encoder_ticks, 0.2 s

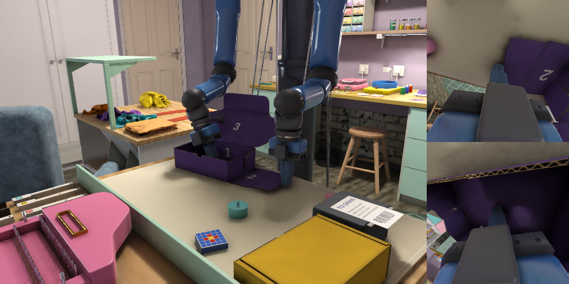R joints -20 8 80 21 -81 15, 474 5 25, -2 37 -93, 4 -93 -38, 0. L joints 8 4 90 0 -92 -7, 473 273 30, 0 1 -100, 3 -100 -1, 0. Torso joints 734. Base. Camera 1289 713 423, -72 -63 -29, -65 76 -3
1824,2140,2962,2286,1123,2222,0,2144,2090,3067,2046,999,1970,0,734,0,0,2048

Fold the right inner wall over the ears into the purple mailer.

1823,2143,2948,2287,1133,2220,0,2135,2089,3102,2051,964,1979,5,733,0,0,2048
